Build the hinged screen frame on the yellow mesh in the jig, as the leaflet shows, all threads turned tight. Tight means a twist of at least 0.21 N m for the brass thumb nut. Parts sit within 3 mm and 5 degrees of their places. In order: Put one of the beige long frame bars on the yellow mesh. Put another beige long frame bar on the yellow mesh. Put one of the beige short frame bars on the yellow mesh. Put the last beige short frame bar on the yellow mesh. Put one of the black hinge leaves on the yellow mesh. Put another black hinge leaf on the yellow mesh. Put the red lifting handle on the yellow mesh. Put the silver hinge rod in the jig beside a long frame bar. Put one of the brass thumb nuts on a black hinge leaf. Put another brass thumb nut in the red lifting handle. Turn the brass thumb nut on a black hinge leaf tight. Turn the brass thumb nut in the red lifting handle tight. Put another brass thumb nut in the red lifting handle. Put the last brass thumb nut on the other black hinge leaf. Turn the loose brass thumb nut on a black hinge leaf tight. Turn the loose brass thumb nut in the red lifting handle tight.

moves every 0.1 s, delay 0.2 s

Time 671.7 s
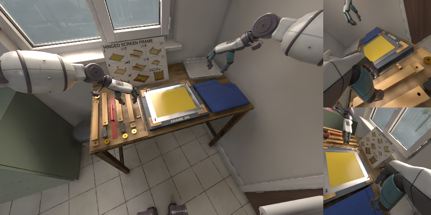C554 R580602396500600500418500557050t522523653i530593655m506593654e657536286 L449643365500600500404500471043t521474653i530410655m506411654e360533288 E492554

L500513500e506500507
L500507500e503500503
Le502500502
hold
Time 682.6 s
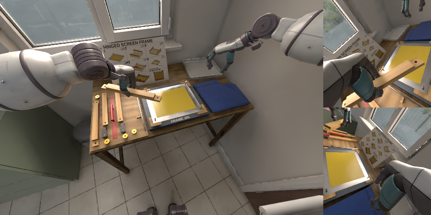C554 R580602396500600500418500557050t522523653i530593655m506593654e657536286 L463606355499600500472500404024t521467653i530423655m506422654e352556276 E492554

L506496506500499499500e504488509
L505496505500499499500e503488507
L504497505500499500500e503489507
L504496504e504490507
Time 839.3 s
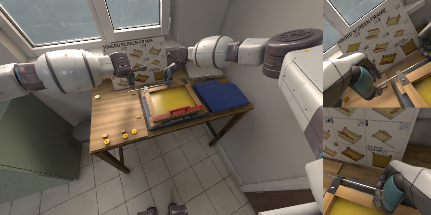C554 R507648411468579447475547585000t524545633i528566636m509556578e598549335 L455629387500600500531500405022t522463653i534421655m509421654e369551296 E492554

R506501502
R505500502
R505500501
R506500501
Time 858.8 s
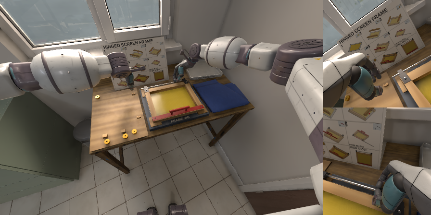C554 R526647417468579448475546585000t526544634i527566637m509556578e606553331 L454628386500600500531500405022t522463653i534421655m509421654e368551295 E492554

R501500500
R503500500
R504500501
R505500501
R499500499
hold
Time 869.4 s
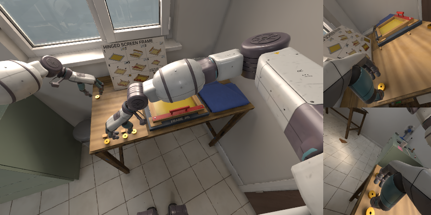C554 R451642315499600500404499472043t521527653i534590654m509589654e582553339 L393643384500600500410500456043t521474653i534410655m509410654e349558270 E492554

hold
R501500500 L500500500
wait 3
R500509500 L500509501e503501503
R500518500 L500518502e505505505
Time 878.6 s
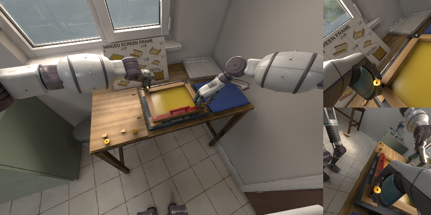C554 R562638358500600500402500480018t522538653i534577654m509578654e655545288 L476637391499600500486500401017t522462653i534426655m509423654e378555303 E492554

hold
hold
hold
L498502500
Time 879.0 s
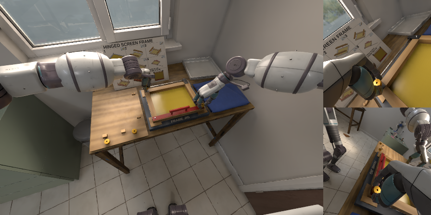C554 R562638358500600501402500480018t522538653i534577654m509577654e655545288 L476636391499600500486500401017t522462653i534426655m509424654e378553304 E492554

L497503500
L497504500
L499503501
hold
L500501499
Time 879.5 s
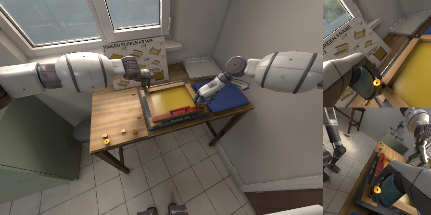C554 R562638358500600501402500480018t522538653i534577654m509577654e656545288 L476637392499600500486500401017t522462653i534426655m509424654e377554303 E492554

hold
L500501498
hold
L501500499
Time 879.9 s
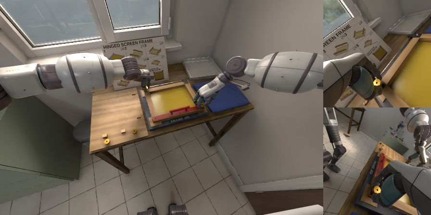C554 R562638358500600501402500480018t522538653i534577654m509578654e655545288 L475637392499600500486500401017t522462653i534426655m509424654e377554303 E492554

hold
L502501500
L501501501
L500501502
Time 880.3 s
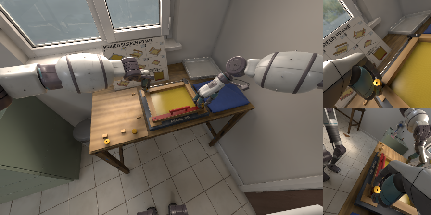C554 R562638358500600501402500480018t522538653i534577654m509577654e655545288 L476637391499600500486500401017t522462653i534426655m509424654e378554303 E492554

hold
L499500500
L499501499
hold
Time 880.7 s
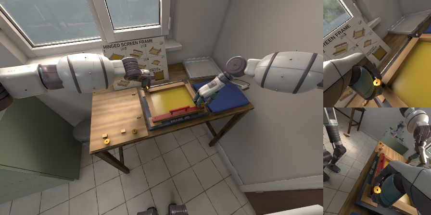C554 R562638358500600501402500480018t522538653i534577654m509577654e655545288 L476638392499600500486500401017t522463653i534426655m509424654e378555303 E492554

L499502499
L500502500
L500502500
hold
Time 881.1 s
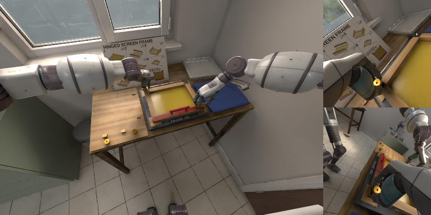C554 R562638358500600501402500480018t522538653i534577654m509578654e655545288 L476638391500600500486500401017t522462653i534426655m509424654e378555303 E492554

hold
R500500500500517500500t502513497m500494498 Lt501482495i498510496m499508496
R500500500500534500500t501510498i499495499m500495499e516492475 Lt502477493i497513495m499511495
R500499498500539501500t501509498 L500500499500508501500t501489497i499505498m500505498
R500500498501534501500t501508498i499496499m500496499 L500500499500520501500t500501500i500499500m501500500e494490497
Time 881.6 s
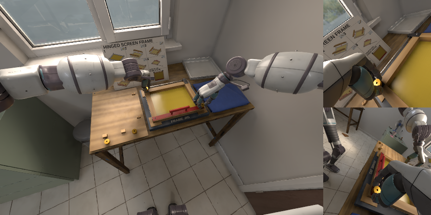C554 R562638358500600500401500488018t522538653i534577654m509577654e657545287 L476639391500600500486500401017t522463653i534427655m509424654e378555303 E492554

R500500499501530500500t502506499i499497499 L499500500500527500500m500499500
R499500499500528500500t502505499m500497499 L499500500500528499500e495477500
R499500499500526500500t501504499i500498499 L499500499500527499500
R500500499501525500500t501504499m500498499 L500499500500526500500
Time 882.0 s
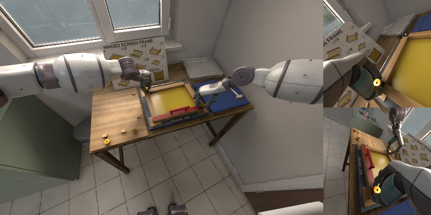C554 R562638358500600500409500542019t522538653i533577654m509578655e663542277 L476639392499600500459500409020t523464653i535425655m509423654e375550303 E492554

R500501499501525500500i500499500e504510489 L500500500499525500500
R499500499501525500500 L499500500500525500500m501501500
R500500499501525500500t501506499m499496499e502516492 L499500501500525500500
R499501500501525500500t501505499 L500500500500525499500i499503500e502527499
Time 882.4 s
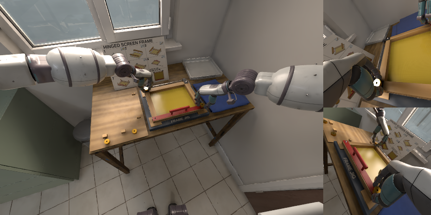C554 R561638358500600500430500572020t522538653i534577654m509579654e664545273 L476639391498600500428499430021t523465653i535424655m509422654e376545304 E492554

R499501500500525500500 L500500500499525499500e503540496
R499500500500527500500t501503499m500497499 L499500500499527500500t500498499i499503499e509546497
R499500500501533500500 L499501500499533501500i499504499m499500500e520551502
R499501500501539500500t500503499 L499501500499539501500t500499500i500503499m499499500e530547508
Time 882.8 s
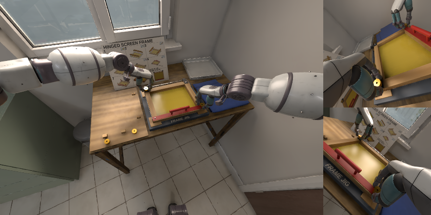C554 R561638358500600500456500590019t522538653i534577655m508579655e664548272 L476639391499600500410499456021t522464653i534424656m510423654e377554303 E492554

R499501501500544499500t500501500m500499500 L499502500499545501500t500504500i500499499m499495500
R499500501500546499500t500500501i500501500m499500500 L500501500500547501500t499508500i500491499m500491500
R499500501500532499500t500499500m500501500 L500500501500532500500t499508500i500488498m500490499
R499500500500510498500i500502500 L500499501500510500500t499504500i499490499m500496500
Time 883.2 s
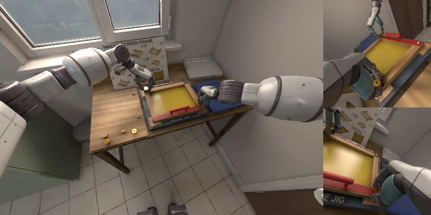C554 R561638358499600500508500600020t521538653i534577655m509579655e660554280 L476639391499600500400499510022t522464653i535424655m509420655e388571306 E492554

R500500499500484498500t501500499m500502500 L499499500500484501500t500500501i499497500
R500500498500464499500t501499500i500503500m500503500 L500499499500464501500e466498479
R502500498500456500500t501495500i500506500m500506500 L499500499500456500500t500499500m500501500e459491476
R502499499500458501500t500494500i500506500 L500499499500458499500e463486479
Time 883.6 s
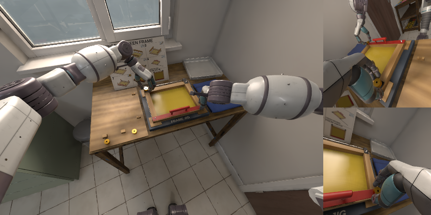C554 R561638358500600500525500597024t521535653i534579654m508580655e657557283 L476639391500600500404500528038t521471653i534413654m509413654e393572308 E492554

R502500500499461501500t500496500 L500500500500461498500
R501500501499464501500i500502500 L500500500501465498500
R501500501500469501500 L500500500501469499500
R501500500500472501500e502488498 L501500499501472499500e488499491
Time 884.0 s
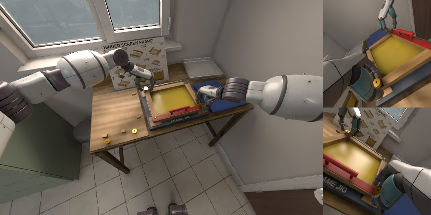C554 R561638358501600500467501594035t522530653i534585654m508585655e663550274 L475639391499600499405499469036t522470653i533414654m509414654e379568301 E492554

R502500500500473501500 L501500499501473499500e493514489
R501499501499473501500 L501501499500473499500e497527487
R501500501499473501500 L500500500500473500500e502533488
R500500502499473501500m501500500 L500500500500474500500e507537488
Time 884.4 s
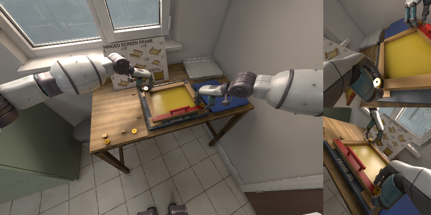C554 R562638358501600501427500568035t522530653i534585654m508586655e664546273 L475639391500600499430500429036t522470653i533414654m509414654e374571295 E492554

R500500502499473501500 L501500500501473500500e512540489
R500499501499472501500 L501500500501472501500
R500500500499467500500e490516516 L501501499500468501500
R500499501499462500500 L501499500500463501500
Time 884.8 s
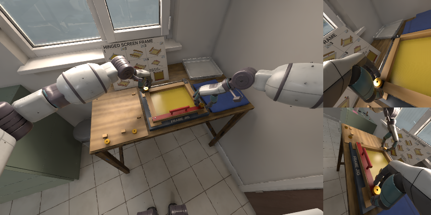C554 R562638359500600501408500540035t522530653i534585654m509586655e662546276 L475639391501600499458500409036t522470653i533414654m509414654e376583292 E492554

R500502501499458500500t500503500i500498500m500497500 L503501500500458501500t500498500i500501500m500502500
R499501502499452500500t500506500i500495500m500494500 L503501501500452501500t500495500i500505500m500505500
R499500502499446500500 L502501500500446501500i500504500
R499500501499443499500t499505500i500495500m500494500e464509547 L502500500500443502500t500496500i500504500m500505500e558519523
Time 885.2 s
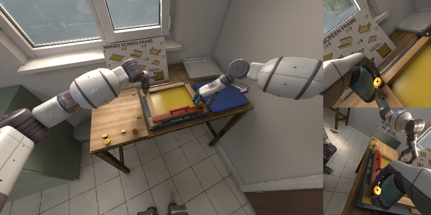C554 R562638359500600501402500480033t522531653i534584655m509584655e655553288 L475639391501600500517499402034t522469653i533414654m509415654e389594295 E492554

R499500502499450499500t499501500i500498500m500499500 L503500500499450502500t500496500i500504500m500505500
R499499501499470499500t500507498i500497499m499496498 L503499500499470502500t500501500i500504500
Rt501512496i499495498m499494497 Lt500499500i500499500m501500500
Lt500492498i500502499m500503499
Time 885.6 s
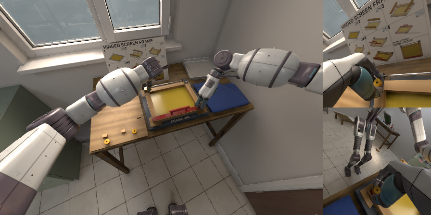C554 R561638359498600501436500423023t521536653i534580655m509579655e645556301 L476639391502600500575499434025t522465653i533419654m509421654e406600300 E492554

Rt501508498i499495499 Lt501485496i499505498m500506497
Rt501510498i499494499 Lt502481495i499509498m499509497
R500499500500500499500t502511497m500494498 Lm500507497
Rt502512497i499493498 Lm500506498
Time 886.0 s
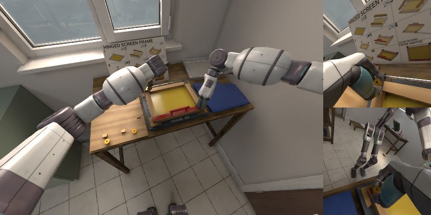C554 R561638359499600500443500418019t521539652i533579654m509577654e643556303 L476639391501600500581499441019t522462653i533421654m509424654e410601302 E492554

R501499500500506500500t501508498i500495499m500496499 L499499501501506500500t501486496i499506498m500505498
R501500500500524500500t501507498e515496483 L499499501501524500500t501488497i499505499m500504499e472491493
R501500499500541500500 L499499500500541500500t500490497i499504499m500503499
R501499498500549500500 L498499499500549500500t500491497i500503499m500502499e448483481
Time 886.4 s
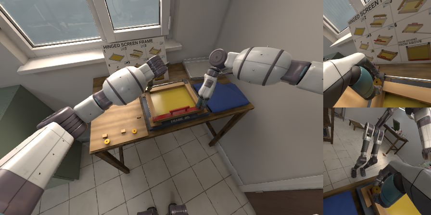C554 R561638359500600500441500419019t521539652i534579654m509577654e643556303 L476639391500600500579500439017t522461653i533423654m509425653e409601302 E492554

R502500498501551500500t502508498 L498500499501551499500t500492498i500503499
R501500498501550500500e529487459 L498500499501550499500t500493498m500502499e454481480
R501500498501547501500 L498500499500547499500
R501500499501541502500i499497499 L498500500500541499500t499493498
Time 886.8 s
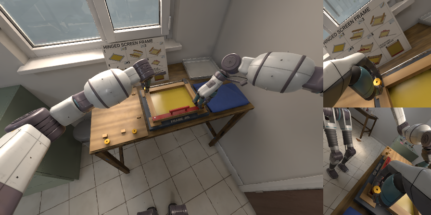C554 R562638359501600500404501471018t520539652i534578654m509577654e654554289 L476639391499600500527500404018t522461652i534422654m509424654e390594296 E492554

R501500499501536501500t503507499 L498500500500535498500t499492498i499505499m500504499
R500500499501533500500t503506499 L499499500500532498500t499491498i499506499e484484496
R500500499501530500500 L499500501500531498500e487479501
R500500499501529501500m500497499 L499500500500529499500
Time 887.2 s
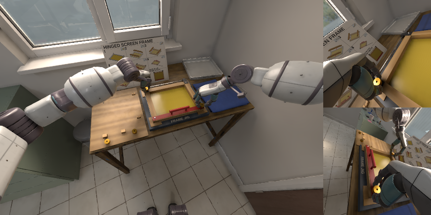C554 R562638358501600499407501536018t521539653i534579654m509577654e662549275 L475639391499600500462500407018t523460652i534421654m509423654e377585291 E492554

R499500499501528501500t502505499 L499500500500528499500t499493498i499505498e496484505
R499500499501529500500e503510490 L499500500500529499500t498495499i499504499m500503499
R499500499501530499500t501505499 L499500501500530500500t498496499i499503499m500502499
R499500499501532499500i499497499 L500500501500531500500i499504499
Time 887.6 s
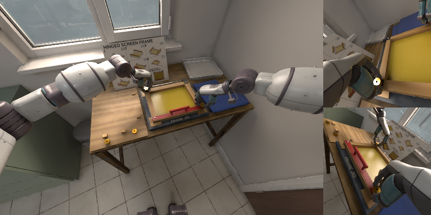C554 R562638358500600499426501567018t521539653i534579654m509577654e664548272 L475639391499600501431500427018t522460653i534422655m509424654e376580293 E492554

R499500500501534500500t501504499 L500500501499533500500t499497499
R499500500501538500500 L500500501499537500500
R499500500501541499500t501504499m500498499 L500500501499541500500i499503499
R498500500501545499500t500502500i500499500m500499500 L500500501500545500500t500499500i500501500m500501500
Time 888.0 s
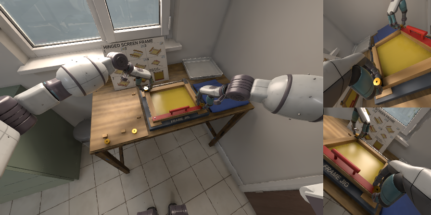C554 R562638358499600499469501595018t521539653i534578654m509577654e663555272 L475639392500600501404500471019t522461653i534421655m509423654e382579299 E492554

R498500500501547499500t499500500i500501500m500501500 L501500501500547501500t500500501i500499500m500499500e544491531
R499500500501532499500t500499500 L501500500499532501500t500501500
R499500500500510498500i500501500m500501500 L501499500499511501500i500499500m500499500
R500499500500483498500t501499500i500501500m500501500 L500499499499484501500t500501499i500499500m500499500
